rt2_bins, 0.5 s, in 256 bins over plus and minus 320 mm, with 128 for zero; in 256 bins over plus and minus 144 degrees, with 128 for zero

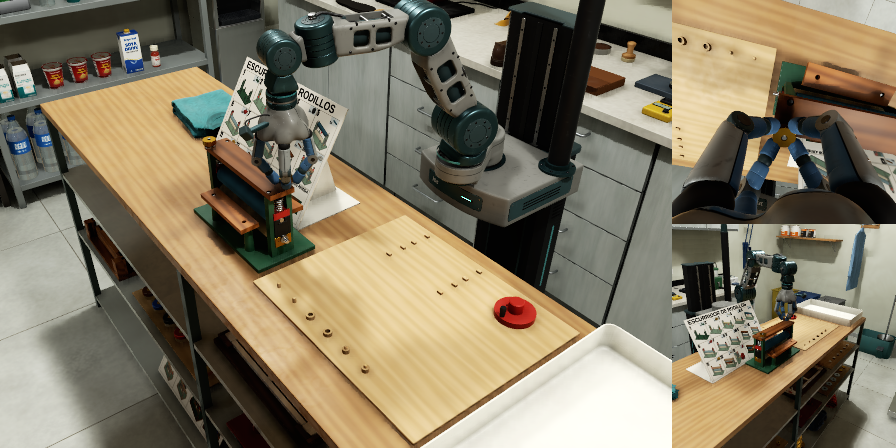R 608 -18 197, 0 0 -100, -53 -85 0, 22, tips 0 -20 157, 21 0 157, 0 21 157, -21 0 157. Base. Camera 1209 986 875, -48 -67 -56, -81 59 0

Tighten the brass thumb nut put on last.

0 128 128 128 128 128 93 242 128 128 128 128 128 128 128 128 128 128 128 128 128 128 128
